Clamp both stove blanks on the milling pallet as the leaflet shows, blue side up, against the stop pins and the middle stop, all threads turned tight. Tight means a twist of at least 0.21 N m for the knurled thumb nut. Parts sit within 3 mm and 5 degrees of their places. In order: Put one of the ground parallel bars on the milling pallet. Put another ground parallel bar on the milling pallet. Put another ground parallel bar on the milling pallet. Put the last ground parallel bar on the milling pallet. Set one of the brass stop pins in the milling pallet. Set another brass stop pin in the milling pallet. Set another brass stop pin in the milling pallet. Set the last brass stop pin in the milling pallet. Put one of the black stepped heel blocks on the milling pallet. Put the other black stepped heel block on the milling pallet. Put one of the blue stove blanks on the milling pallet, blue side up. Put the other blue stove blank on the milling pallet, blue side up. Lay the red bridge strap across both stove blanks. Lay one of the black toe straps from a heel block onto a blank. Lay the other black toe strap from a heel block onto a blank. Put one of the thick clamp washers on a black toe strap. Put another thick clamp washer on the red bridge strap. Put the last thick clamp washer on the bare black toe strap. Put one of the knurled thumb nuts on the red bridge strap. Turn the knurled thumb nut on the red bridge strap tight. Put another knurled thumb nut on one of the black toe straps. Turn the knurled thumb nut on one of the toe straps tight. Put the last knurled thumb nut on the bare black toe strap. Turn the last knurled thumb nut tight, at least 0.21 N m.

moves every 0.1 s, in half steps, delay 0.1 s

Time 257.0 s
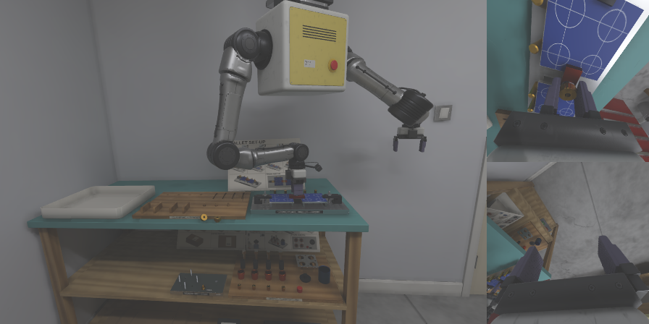C512 R694552523500600500593500464094e645501458 L554587488500600500497500400026e479535456

L500500500500570500500
L500500500500570500500
L500500500500570500500
L500500500500570500500
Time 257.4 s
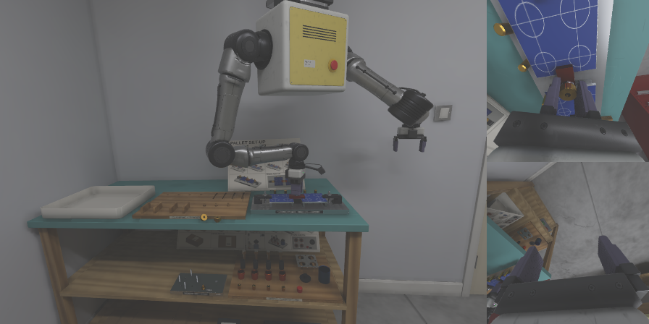C512 R694552523500600500593500464094e645501458 L554587488500600500450500413026e475534466

L500500500500570500500
L500500500500570500500e490488565
L500500500500572500500
L500500500500572500500
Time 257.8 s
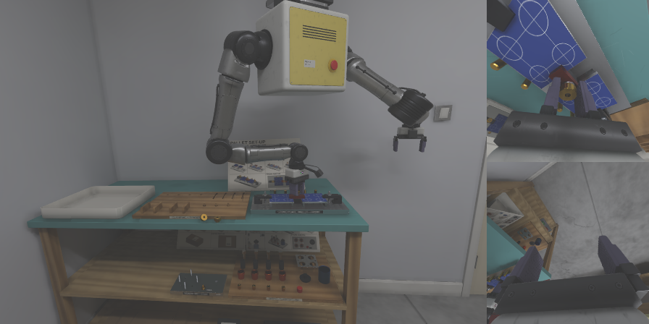C512 R694552523500600500593500464094e645501458 L554587488500600500416500446027e473533478

L499500502500570500500
L499500502498570499500
L500498500498570499500
L500498500500568500500
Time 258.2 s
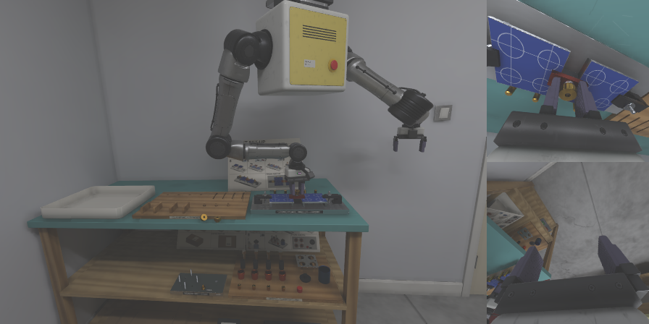C512 R694552523500600500593500464094e645501458 L554587488500600500400500494027e473530491

L500498500500570500500
L500500500500566500500e509484544
L502500501500542500500
L500500500500516500500
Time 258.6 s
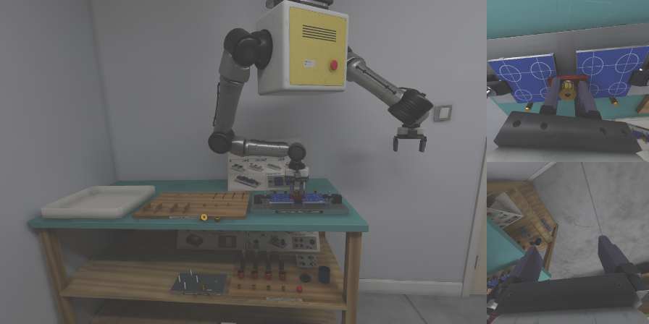C512 R694552523500600500593500464094e645501458 L554587488500600500409500541027e474526502

hold
hold
L500500500500502500510
hold
hold
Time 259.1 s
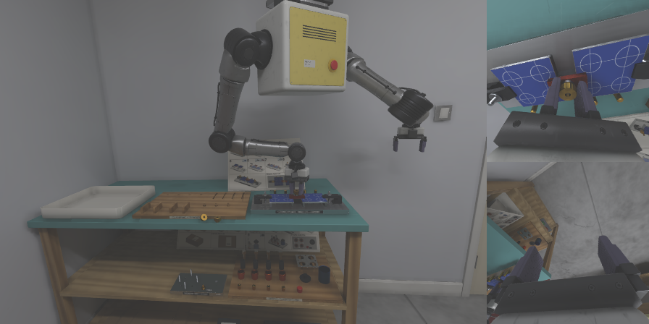C512 R694552523500600500593500464094e645501458 L554587488500600500412500547026e475525503

hold
L500496500
L500480500
L498462499500498500500
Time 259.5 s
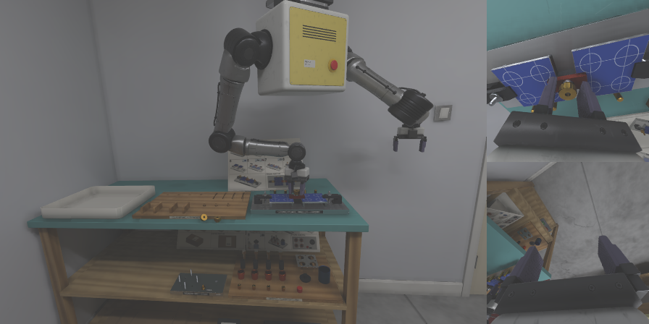C512 R694552523500600500593500464094e645501458 L554587488500600500412500548036e475525503

L486456496500484500500
L472462491500468500507
L458478487500450500500e449506444
L451494484500438500500
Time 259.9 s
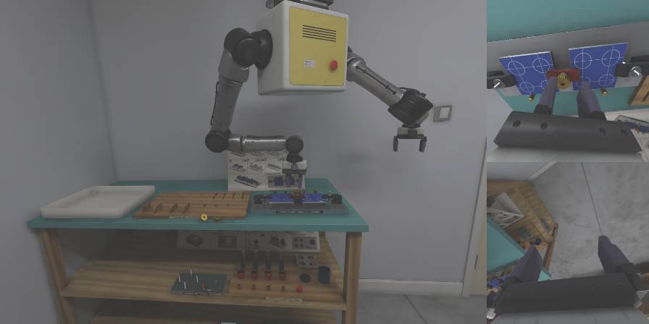C512 R694552523500600500593500464094e645501458 L550578487500600500406500534036e471525502

L446504480500434500500
L443506481500434500500
L445504482500432500500
L446504480500432500500
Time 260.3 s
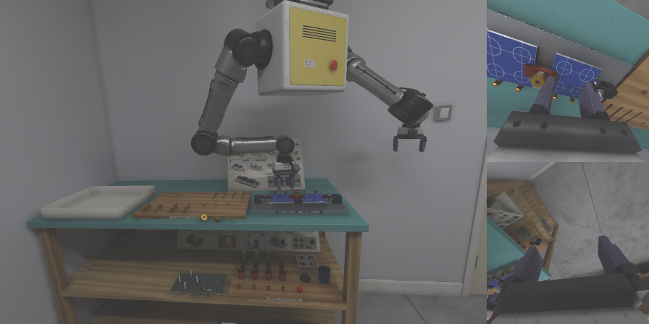C512 R694552523500600500593500464094e645501458 L539579483500600500401500488043e459525486

L446504480500434500500
L443506481499434502500
L445504482500434500500
L446504483500434500500
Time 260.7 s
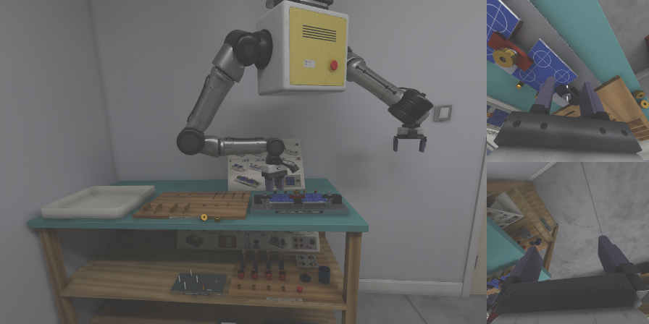C512 R694552523500600500593500464094e645501458 L527579480500600499418500443043e448522470

L445504482500434500500
L445504482502434501500
L445504482502434501500
L446506480500434500500
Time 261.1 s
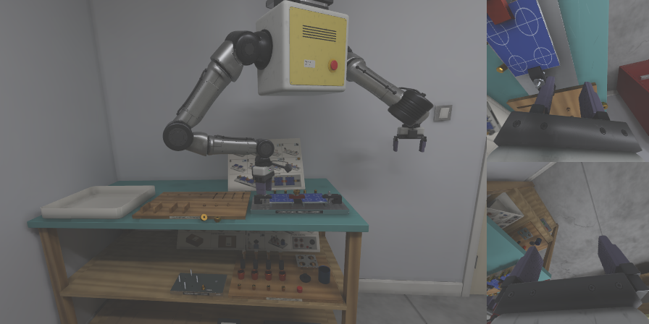C512 R694552523500600500593500464094e645501458 L516580476500600500453500412043e441516455

L445506482500434500500
L445504482500434500500
L445504482500434500500
L445504482500432500500
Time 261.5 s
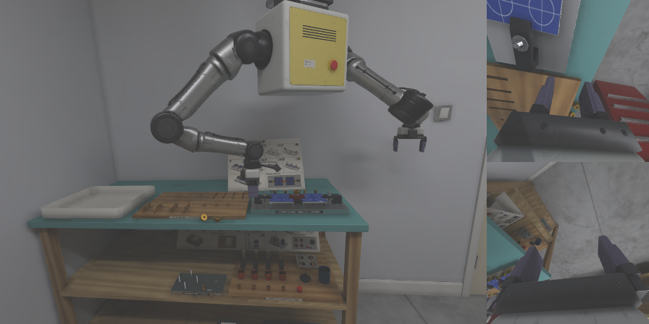C512 R694552523500600500593500464094e645501458 L505581472500600500498500400043e435508442

L446504480499432502500
L446504480500434500500
L445504482500434500500e478456471
L443504481500434500500
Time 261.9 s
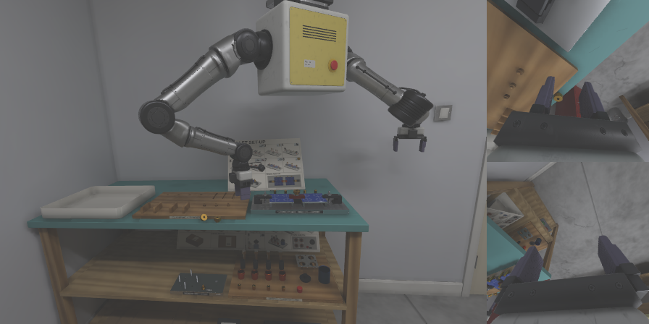C512 R695552523500600500593500464094e645501458 L494582468500600500545500411043e431499433

L445504485500434500500
L446504480500434500500
L445504482500434500500
L447506482500434500500
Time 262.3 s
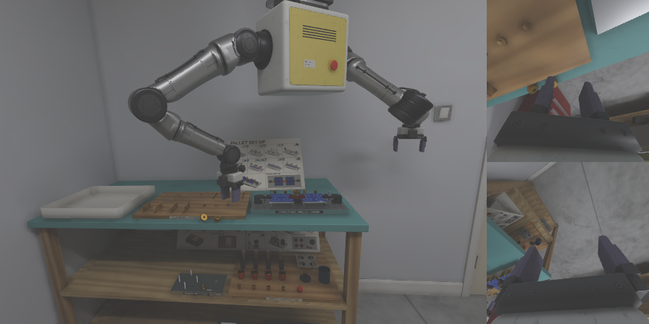C512 R694552523500600500593500464094e645501458 L482583465500600500581500441043e428490427

L452510485500434500500
L458518487500436500500
L465536488500454500500
L472550491500476500500
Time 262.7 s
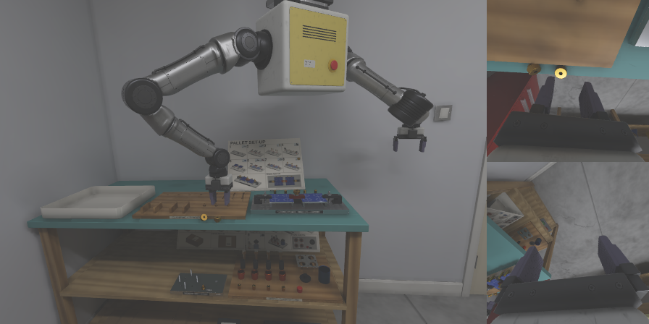C512 R694552523500600500593500464094e645501458 L472586462501600500599499483043e426484423

L484554494500490500500
L494544498
L500526500
hold
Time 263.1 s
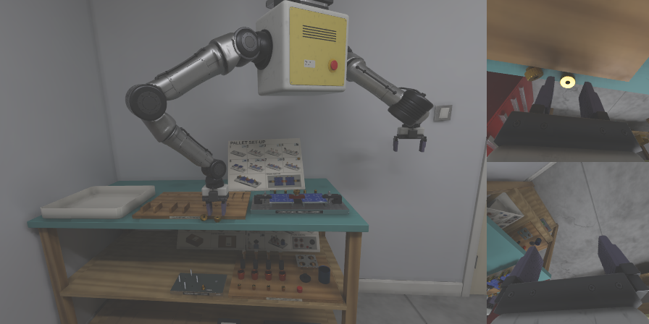C512 R694552523500600500593500464094e645501458 L470596461501600500600499490043e428488424

hold
hold
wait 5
L498512496
L498522492
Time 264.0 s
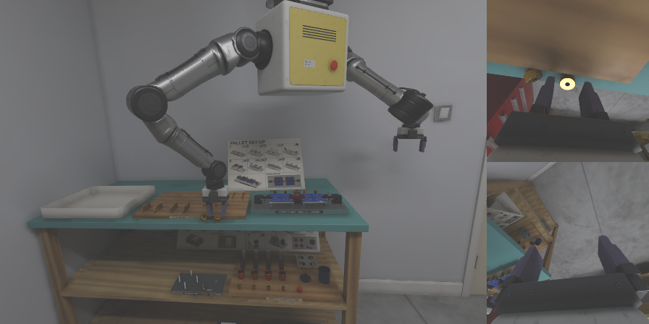C512 R694552523500600500593500464094e645501458 L470596461500600500599500490043e429489424

L500528493
L501526498499498502460
L500518500499498502460
L500510500500500500460
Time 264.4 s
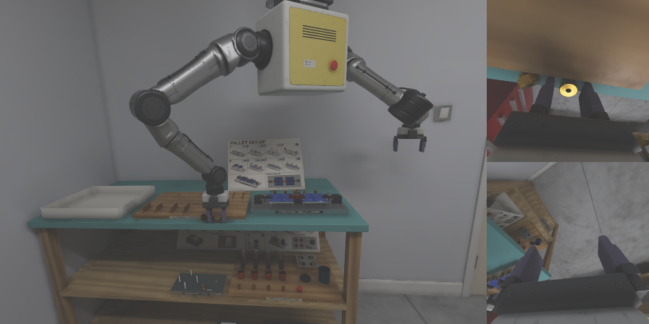C512 R694552523500600500593500464094e645501458 L469602460500600500600500491043e431492424

hold
L500500500500500500466
hold
hold
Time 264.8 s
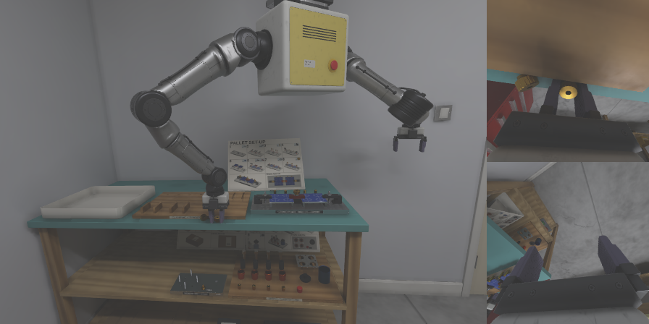C512 R694552523500600500593500464094e645501458 L469602460500600500600500491027e431493424

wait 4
L500480500
L503456502
L515430510500492500500
L536422522500482500500e485474497
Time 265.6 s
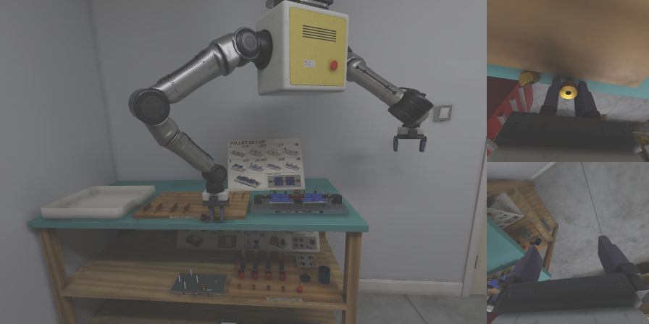C512 R694552523500600500593500464094e645501458 L470598460500600500600500491027e430491424

L567436540500462500500
L594458558502444501500
L613474569501432498500
L618478572501430498500
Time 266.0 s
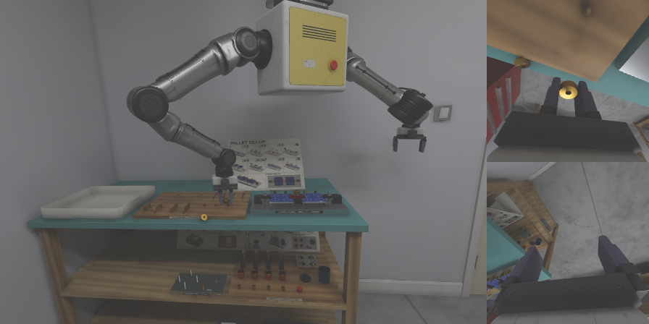C512 R694552523500600500593500464094e645501458 L481585467500600500599500515027e431492423

L617480574500430500500
L616482571500432500500e606604521
L608482568502438501500e609590525
L595486559502444501500e607574524
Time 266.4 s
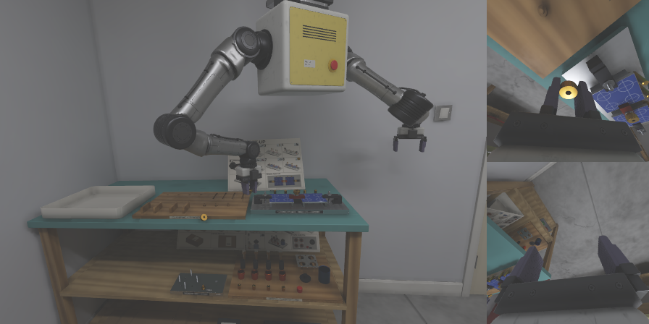C512 R695552523500600500593500464094e645501457 L505581482500600500580500560027e450513426

L565502539500462500500
L536518522500480500500
L512516508500492500500
L503506502
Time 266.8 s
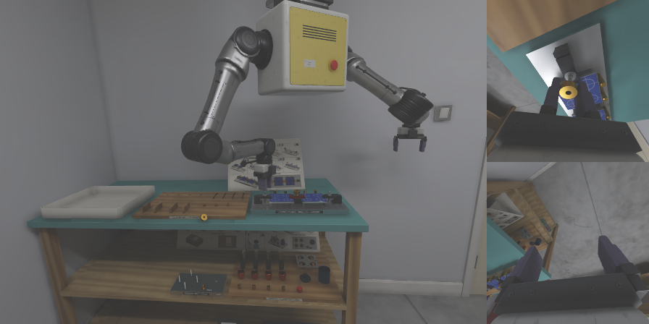C512 R695552523500600500593500464094e645501458 L520581490500600500559500581027e467524429

hold
hold
L500500500
hold
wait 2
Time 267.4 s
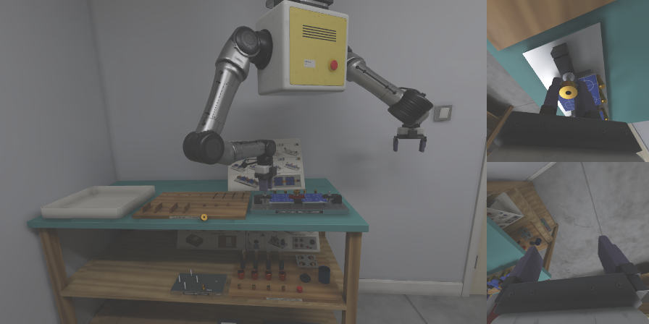C512 R694552523500600500593500464094e645501458 L520582491500600500558500581027e467525429

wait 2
L500500500
L500504500
L500508500
L502510501
L500512500
L500512500
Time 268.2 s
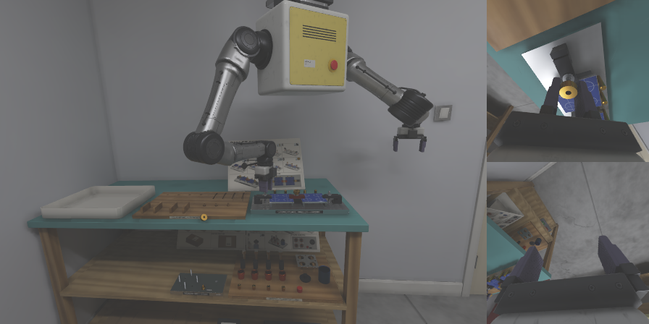C512 R694552523500600500593500464094e645501458 L520583491500600500558500581027e468525430

L500512500
L500508500
L500504500
hold
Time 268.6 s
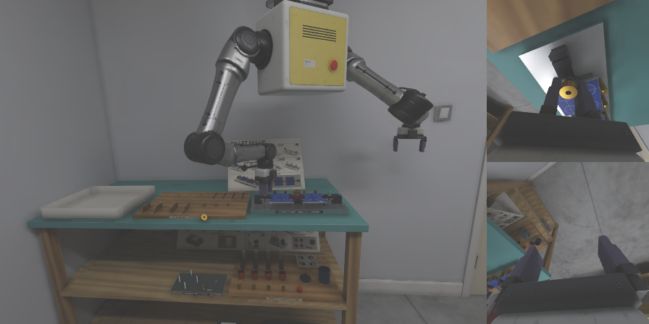C512 R694552523500600500593500464094e645501458 L520586491500600500558500581027e468525430

hold
L500502500500500500511
hold
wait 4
L499498502
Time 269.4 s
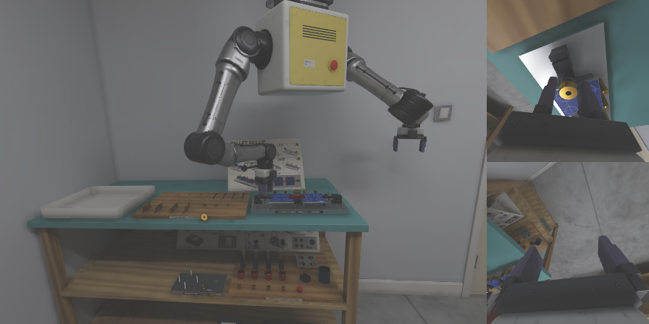C512 R694552523500600500593500464094e645501458 L520586491500600500558500581038e468525430

L496496502
L495496504501478498500
L496498502501442498500
L500500500500414500497e553502461
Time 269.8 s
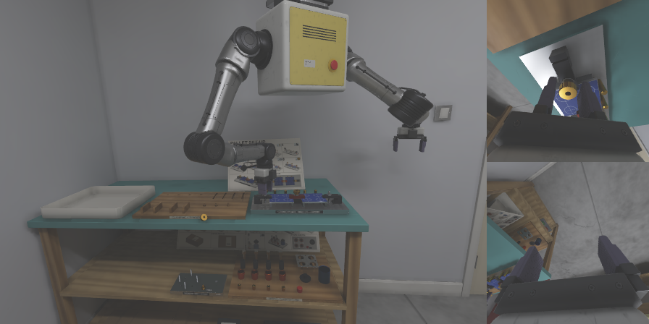C512 R694552523500600500593500464094e645501458 L520586491500600500554500584038e468525429

L503500499500404500500
L500500500500404500500
L500498500500404500500e574494461
L500500500500404500500
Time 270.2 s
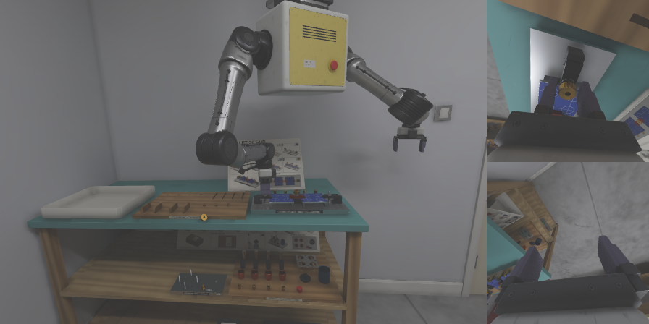C512 R694552523500600500593500464094e645501458 L520586491501600500493500600035e481525420

L500500500500404500500e586492469
L501500498499416502465
L500500500499436502500
L501500498500462500500e551492489
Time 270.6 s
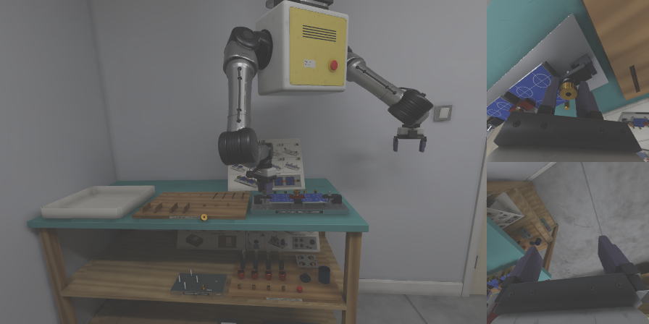C512 R694552523500600500593500464094e645501458 L520585491501600500433500574027e498523414

hold
hold
hold
L501500498499550502500
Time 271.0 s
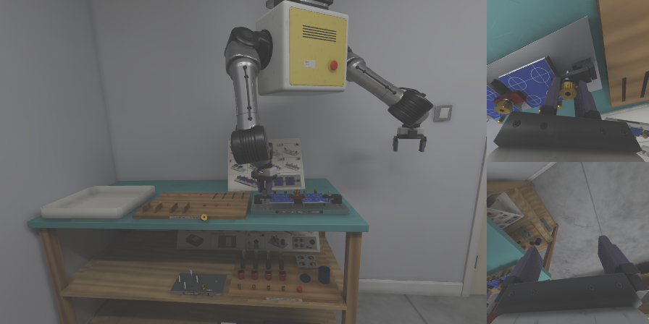C512 R694552523500600500593500464094e645501457 L520585491501600501421500562027e504522413

L501498498499600502500e406512526
L501498498499626502500
L501498498500628500500e385510546
L501498498498628499500
